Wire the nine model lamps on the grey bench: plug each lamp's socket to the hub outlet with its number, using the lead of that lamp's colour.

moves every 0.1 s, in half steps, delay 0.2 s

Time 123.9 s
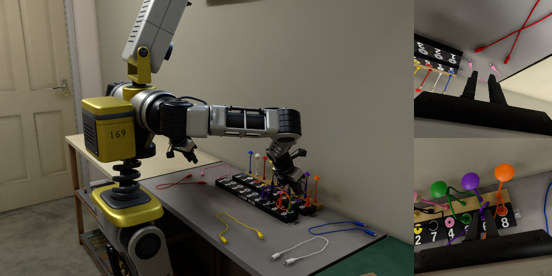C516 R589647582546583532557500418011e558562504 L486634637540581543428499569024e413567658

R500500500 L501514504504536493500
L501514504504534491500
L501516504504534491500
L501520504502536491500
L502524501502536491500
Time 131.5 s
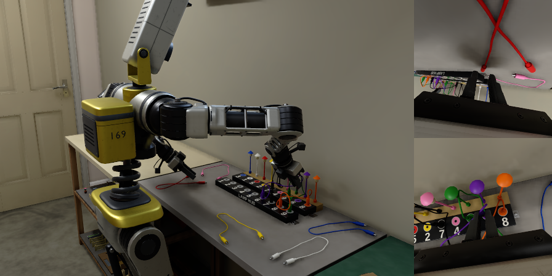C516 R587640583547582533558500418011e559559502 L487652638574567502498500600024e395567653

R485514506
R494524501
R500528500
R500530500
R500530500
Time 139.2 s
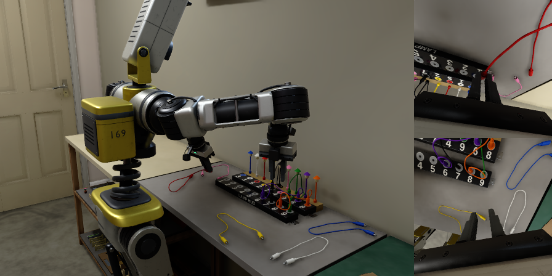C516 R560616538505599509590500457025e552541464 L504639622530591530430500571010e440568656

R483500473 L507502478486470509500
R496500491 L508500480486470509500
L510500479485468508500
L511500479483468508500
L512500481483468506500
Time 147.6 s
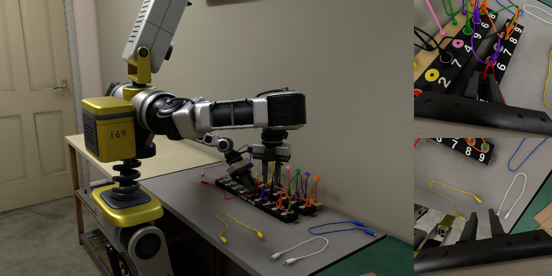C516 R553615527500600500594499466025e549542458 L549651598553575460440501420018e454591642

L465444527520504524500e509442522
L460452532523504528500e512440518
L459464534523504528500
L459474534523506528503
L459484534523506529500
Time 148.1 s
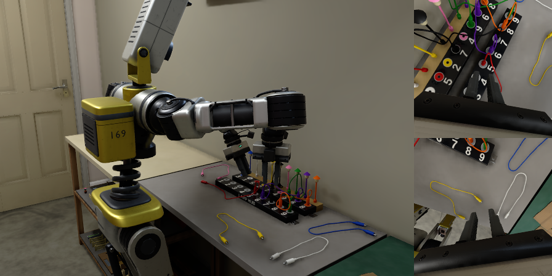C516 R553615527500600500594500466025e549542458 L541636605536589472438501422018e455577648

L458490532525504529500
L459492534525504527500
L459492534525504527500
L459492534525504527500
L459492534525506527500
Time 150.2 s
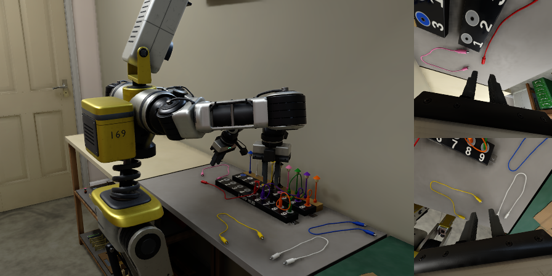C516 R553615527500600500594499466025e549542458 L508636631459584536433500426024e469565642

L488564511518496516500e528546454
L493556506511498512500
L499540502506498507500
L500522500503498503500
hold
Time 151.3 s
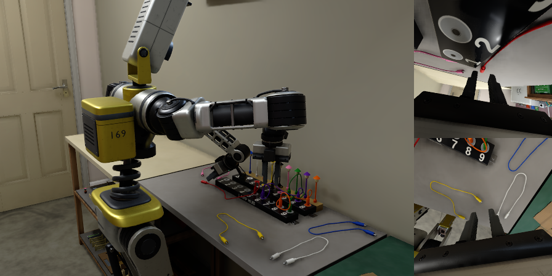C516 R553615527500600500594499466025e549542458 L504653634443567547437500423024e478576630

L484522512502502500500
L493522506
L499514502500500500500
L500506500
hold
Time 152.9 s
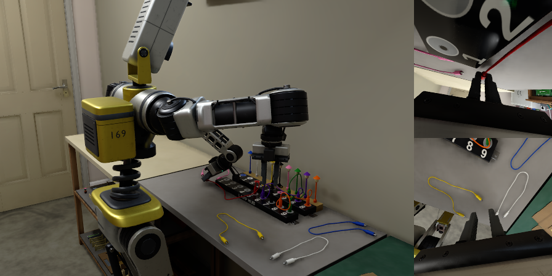C516 R552617528498600492596499471025e551541462 L498655640444569546437501422010e473577635

R488528511471482507500 L523438495491490488500
R490530511471482507500 L529438493488486482500
R490532509472484504500 L535442492485484479500
R490532509472482504500 L541452490482482475500
R490530509472482502500 L543464490483482473500
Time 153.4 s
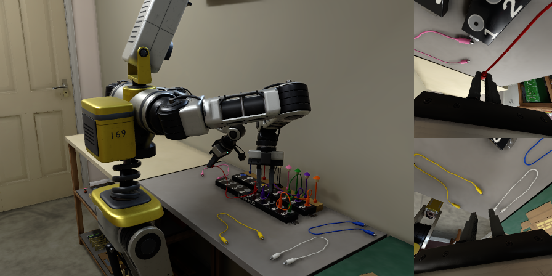C516 R549624531495594465599500487025e557541483 L505638639451581533445501416010e470566641

R488530511472484502500 L543478490485482473500
R490532511471484501500 L543488490485482473500
R492534508471482501500 L543492490485482473500e490496509
R492536508473482500500 L543496490487482472500e490494509
R492542508473482498500 L543496490489482470500
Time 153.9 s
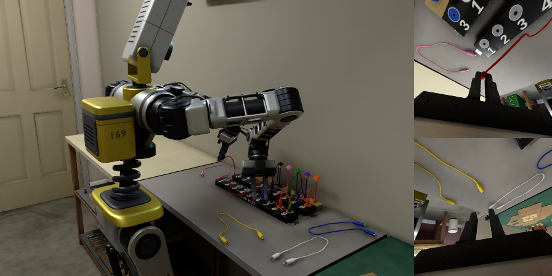C516 R546633533502580440600500503025e558548505 L517631636470594514461501408010e466561645

R493550506472482496500e475550576 L543496490489482470500
R495554505476486495500e472554566 L545496489489482470500
R497554503481488496500e474554547 L543496490491482471500
R500544500485490497500e477546534 L545494489493482471500
R502534500489492498500e480534527 L545496491495482468500
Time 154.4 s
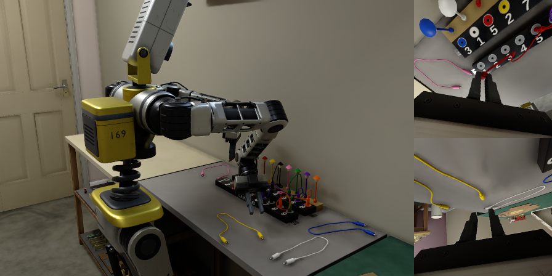C516 R544646535514563423598500518025e552560525 L529630634497600501478500403010e462562648

R500520500 L543496492495482468500
L543496492497482468500
L543498490497482468500
L543502490499482467500
L541508492499482469500
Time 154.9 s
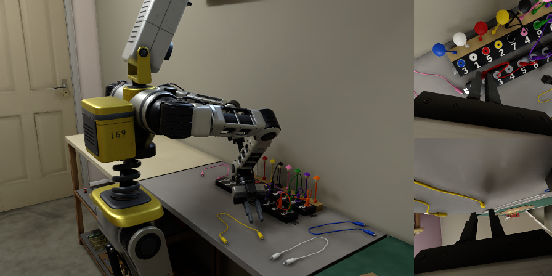C516 R544652535519557420597500523025e547568531 L541628632526597499495500400010e458564649

L537518493501482469500
L534530496501484469500
L528540496501484471500
L522544497502486475500
L514544499502490481500
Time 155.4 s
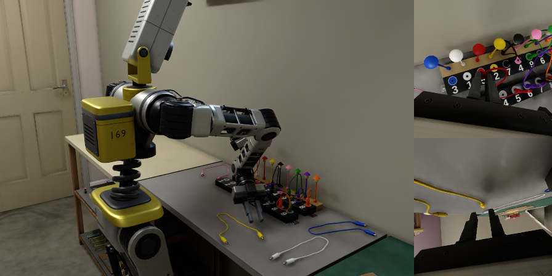C516 R544652535519558420597500523025e547568531 L551632630550586506510500401010e456570649

L508544500503492485500e498530490
L504540501502494489500
L502534501502494491500
L502526501503496493500
L502514500
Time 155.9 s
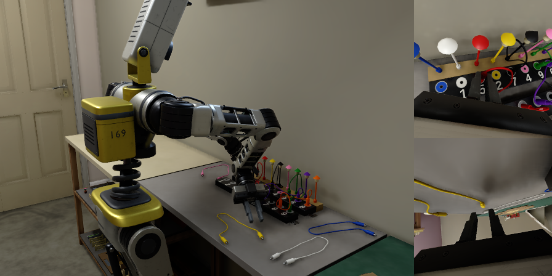C516 R544652535519558420597500523025e547568531 L555645630564576513520500402010e456579647

L500504500
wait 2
L500506502
L499510502
L498512500
L498514500
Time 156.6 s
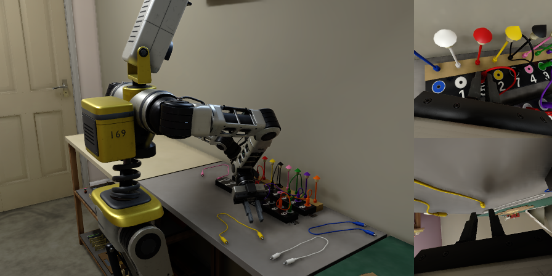C516 R544652535519558420597500523025e547568531 L555648630566574515522500402010e455583645

L498514500
L498514500499500502500
L494518501
L494522499
L492524500499498504500
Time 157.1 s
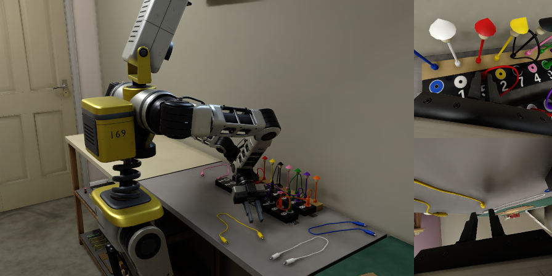C516 R544652535519558420597500523025e547568531 L555651631566574515522500402010e455585644

R500500500 L490528500499498506500
L490534500500500508500
L488542501
L486548501498500511500
L486554501
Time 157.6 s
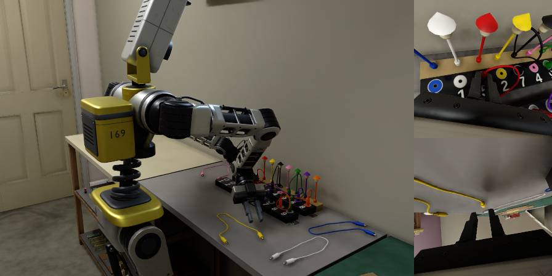C516 R544652535519558421597500523025e547568531 L555652631567573515522500402010e455586644

L486556501
hold
hold
L490540500
L494524499500498508500
L496510499
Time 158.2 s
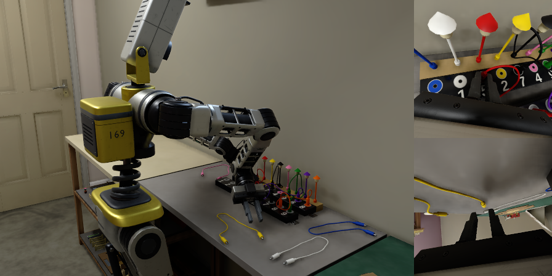C516 R544652534519558421597500523025e547568531 L555652631567572514522499402010e455586644

L500498500501500504500
L500496500e507488503
L500496500500500500515
hold
hold
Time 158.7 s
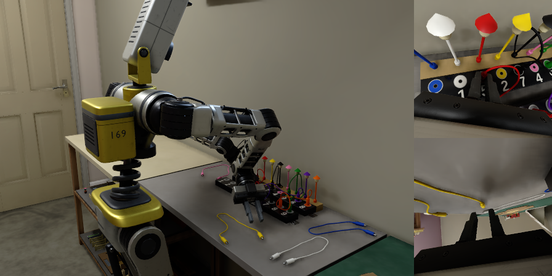C516 R544652535519558420597500523025e547568531 L555652631566574515522500402010e455585644

hold
hold
hold
R504506481
R508512463e515510468
R509516459e516518461
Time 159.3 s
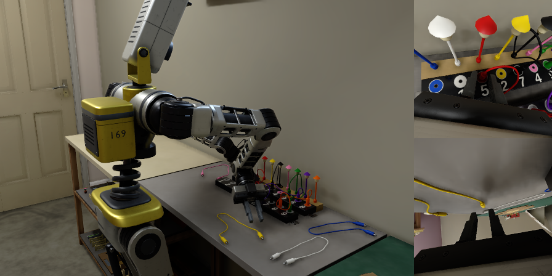C516 R544652535519558420597500523025e547568531 L555652631566574515522500402025e455585644

R508516463e513514466
R506516474
R504518483
R504520489
R501520494e497520495
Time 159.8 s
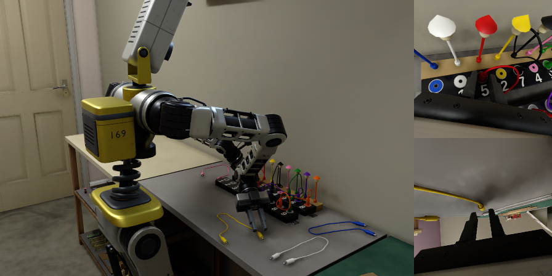C516 R546656526519558420597500523025e551571523 L555652631566574515522500402025e455585644

R500512498e497516497
hold
R500504500500500500500
R500504500500500500475
hold
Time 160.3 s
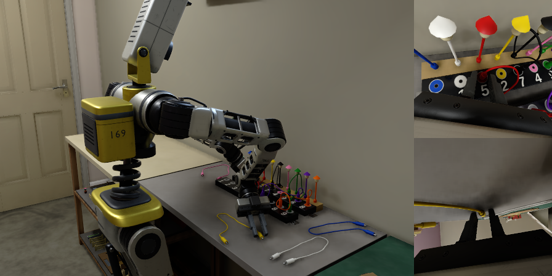C516 R547659524519557420597500523025e550574522 L555652631566574515522500402025e455585644

hold
hold
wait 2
R499490506504502501500 L493484497499500504500
R497474515507504503500 L485466495499502506500
R495458524509506502500 L474448496498504509500
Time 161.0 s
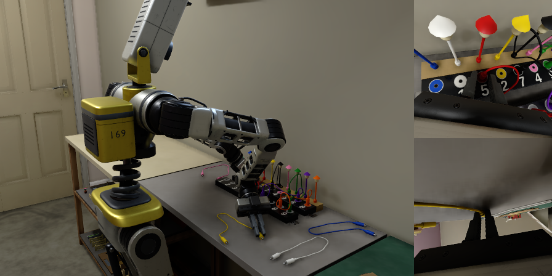C516 R547659524519557420597500523010e550574522 L555652631566574515522500402025e455585644

R495452530513506501500 L465442498497504513500
R493450539517508502500 L453438501497504515500
R490452545519510504500 L441440504498506517500
R486456553523514503500 L428444509497506521500e460448530
R484462561527516502500 L417450513497506523500e450444530
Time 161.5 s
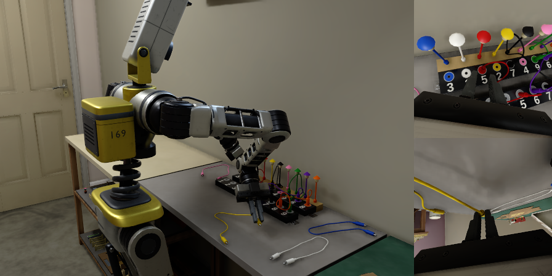C516 R545649531513566426598500518010e553566519 L547638630559580511519500402025e450575651

R482474564530516503500 L407456516498508525500
R480484564531516501500e503480495 L399460517496508528500
R478494565533516499500 L400460519496508528500
R478498565533516499500 L400460521498508525500
R481500566531516499500 L398460522498508525500
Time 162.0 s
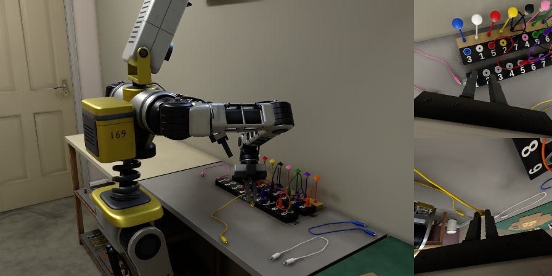C516 R541640546503581442600500505010e555558517 L526626632543590506513500401025e435562658

R481502568531516499500 L398462520498508527500e435468505
R482502572532516497500 L400466519500508527500
R485500575532516495500 L400470519500506525500
R485498577532516495500 L402480519500506525500
R489496583531516493500 L406486518501506522500
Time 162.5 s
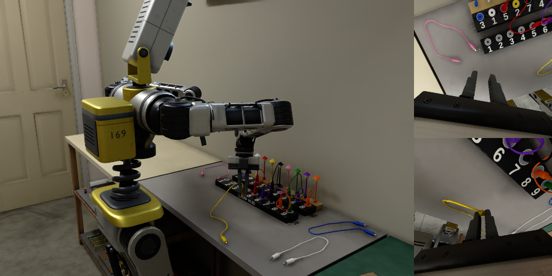C516 R534639566496596472599500488010e555558518 L495614637518598501505500400025e417555659

R491494586531516491500e490498527 L421494514500504518500
R492492588531514491500e488494529 L441498510499504513500
R495490592531514491500 L468502505
R495490594531516491500 L490502502500500502500
R497492593530516489500
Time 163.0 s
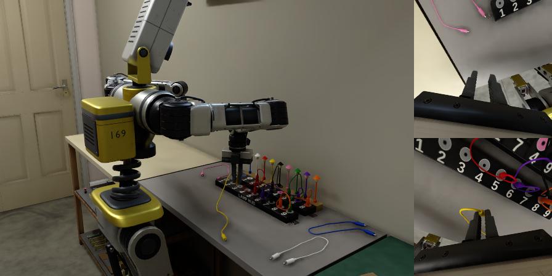C516 R530638589501600501596500473010e552559524 L472610640501600500500500400025e401554656

R498498589530516487500
R499504582530516487500 L500500500
R499510576527516485500e474512537
R502522563527516483500
R503532549525514484500
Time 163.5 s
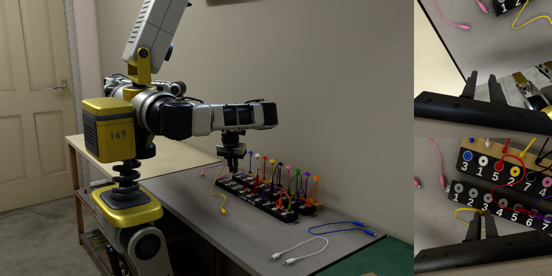C516 R529637614512595528591500459010e546562535 L471610640500600500500500400025e400554656

R502538528520512489500
R503538514516510490500
R503534505512506491500
R500526502509504494500
R500514500
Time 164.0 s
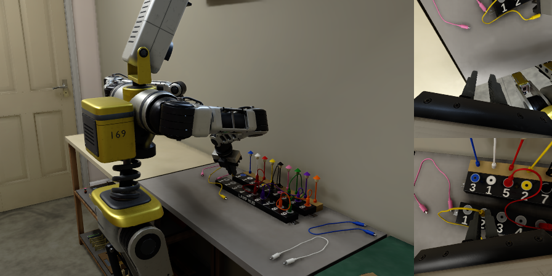C516 R529645626528585545585500447010e540569541 L471610640500600500500500400025e400554656

hold
hold
R500504500
R500510502
R500512500
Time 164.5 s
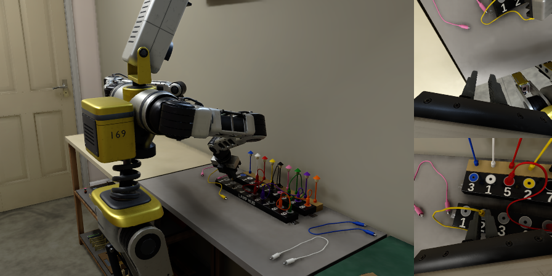C516 R529649626531582548584500446010e539572541 L471610640500600500500500400025e400554656

R500510500
R500510498e497500505
R500514498498500500500
R501516496
R501518496497500503500
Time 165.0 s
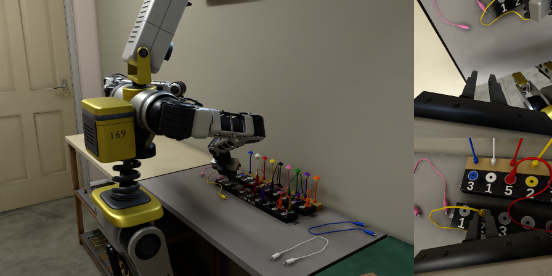C516 R529651626531582548584500446010e538574541 L471610640500600500500500400025e400554656

R501522494
R501522494
R500528492495502503500
R500534492
R502540489
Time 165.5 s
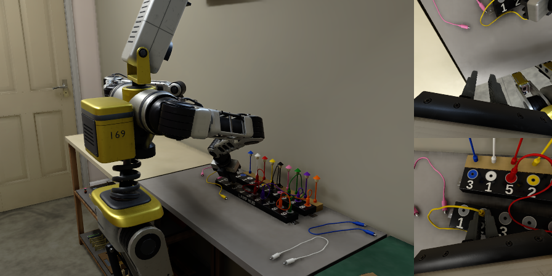C516 R529653626531582548584500446010e538575541 L471610640501600500500500400025e400554656

R502544489491500506500
R502546489
hold
hold
R500532492493502504500
R501520496495502503500
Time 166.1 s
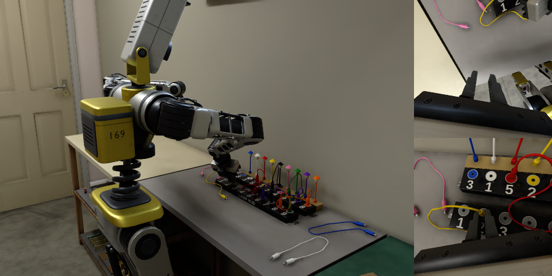C516 R529653626531582549584500446010e538575541 L470610640501600500500500400025e400554656

R501508498497502503500
R502500500498500500500
R502498500
R502498500500500500515
hold
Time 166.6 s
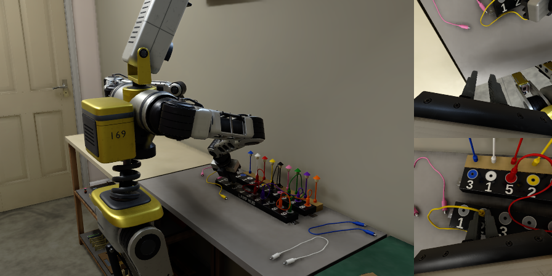C516 R529653626531582548584500446010e538575541 L471610640500600500500500400025e400554656

hold
hold
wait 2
R495484495498500500500e504482501 L512504491501492504500
R491466490495498503500e512468497 L524510480500482508500
R492450481493498506500e520460489 L531514474499476513500
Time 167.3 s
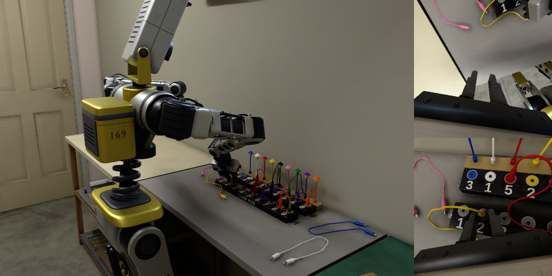C516 R529652626531582548584500446025e538575541 L471610640500600500500500400025e400554656

R492442473491498506500e525454482 L533516474499470515500
R494440458489496507500e529450475 L533516476499468515500
R499442445489494507500 L529516477497468513500
R509450432487494507500 L526516478495468514500
R516458420485494508500 L524516480495468514500
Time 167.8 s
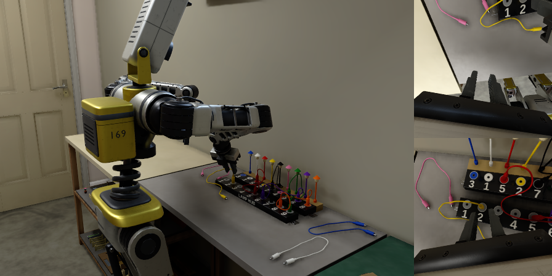C516 R527639620526587543585500448025e544563537 L479614634489599498524501403025e417554659

R522468411486494509500 L523518482495468514500
R527474403486494509500e532464418 L522518480493468512500e538506495
R528476401485494508500e526464418 L522518480493468512500e530502497
R528478401485494508500e521470413 L521518483493468512500
R528480401483494508500e516476410 L521516485492468510500
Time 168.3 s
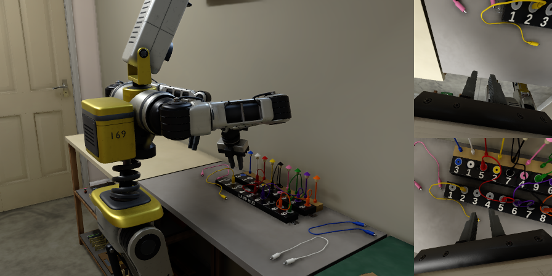C516 R532627597517593533588500453025e554553519 L486618629478597487552500415025e430556659

R528478401483494508500e508474412 L521516483490468511500
R528478401483496508500 L521516483490468509500
R528478401485496508500 L521518483490468509500
R528480401485494508500 L521518483488468509500
R528482401485494508500 L521516483487468507500
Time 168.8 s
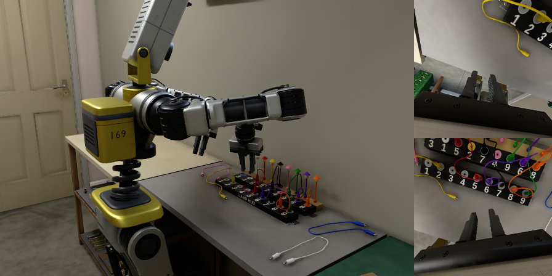C516 R540621571510597520591500458025e559545495 L492623624475592471576500435025e437559658

R527484403485494506500 L523516482487468507500
R523488406485494506500e478496423 L523518482487468507500
R522492411487496505500e474498432 L521516483487468505500
R521494415489496505500e472506433 L521516483486468503500
R516498426489496505500e475508446 L521518485486468503500
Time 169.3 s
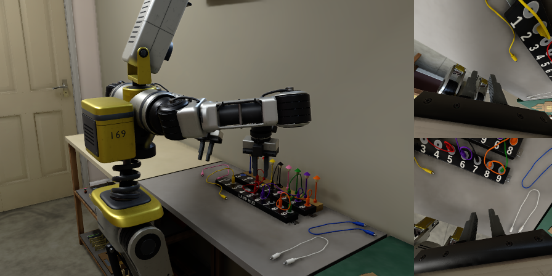C516 R548616544503600508593500463025e555544470 L498628620480586453592501461025e440564657

R511500444490498502500 L523518482486468503500
R508502471 L523518482486468503500
R503500493 L523516484486468501500
L521518485485468499500
R500500500 L519522485485468499500
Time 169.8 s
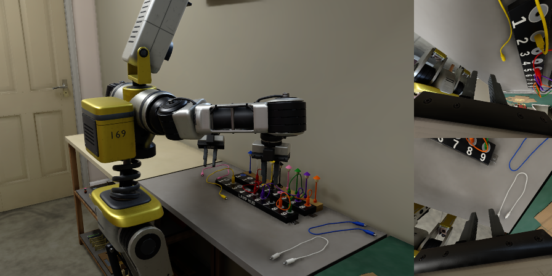C516 R553615527500600500594500466025e549546457 L504632615494578438600501491025e438570656

L519524485485468497500
L519526485485466497500
L518530488485468497500
L516534488486468495500
L512542491488468494500e478526495
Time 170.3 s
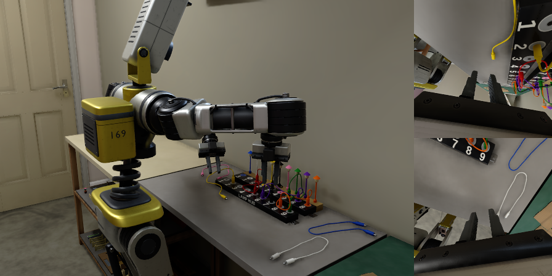C516 R553615527500600500594500466025e549546457 L510639611516569429597500522025e434576655

L509548494488470494500e480528492
L505546497491478496500
L502536500493484497500
L500520500
L500506500500498498500
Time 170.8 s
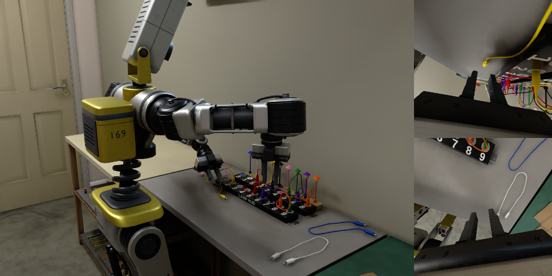C516 R553615527500600500594500466025e549546457 L513650609538559429588500548025e428584653

hold
hold
L509502486
L519508469500498500500
L522510462
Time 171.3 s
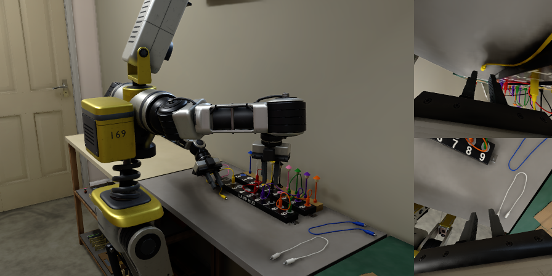C516 R553615527500600500594500466025e549546457 L513653609542558430586500551025e427586652

L517512467
L513516476
L509518486
L504520491
L503518495498500499500
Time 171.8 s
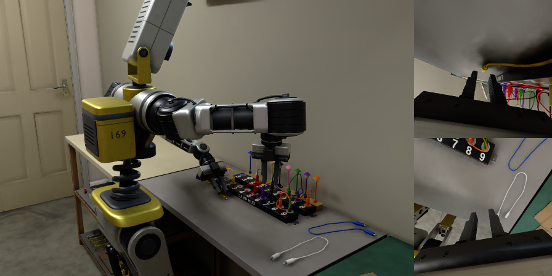C516 R553615527500600500594500466025e549546457 L518656601542558430586500552025e433589650

L501510498
L500504500500498500500
hold
L498500500500500500475
hold
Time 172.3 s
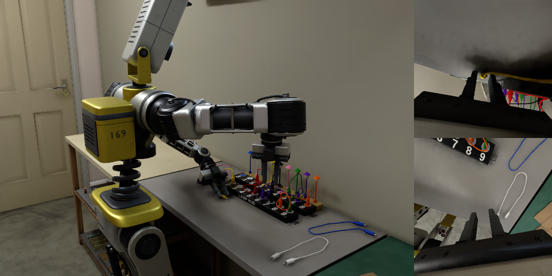C516 R553615527500600500594500466025e549546457 L519659600543557430585500552025e434592648

hold
hold
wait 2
L502484501502502501500
L507466503505504503500
L509452504505508503500
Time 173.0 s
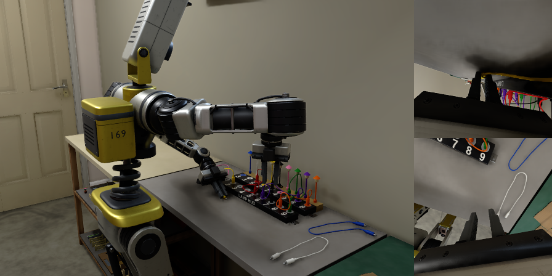C516 R553615527500600500594500466025e549546457 L519659599543557430585500552010e433592648

L509444504507510504500e521454518
L514438507512512506500
L518438508514516507500
L522442507518520508500
L525446511523524509500
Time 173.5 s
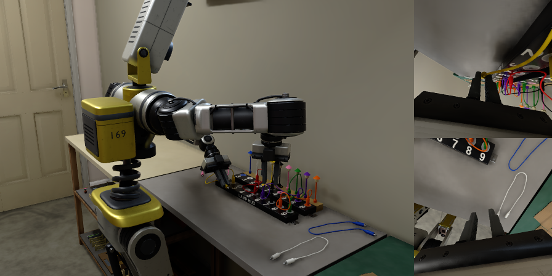C516 R553615527500600500594500466025e549546457 L521646601536563431589500546010e438581653

L526456513525526509500
L527468512526526506500
L527480512526524506500
L526486513528524504500
L526492513527526502500
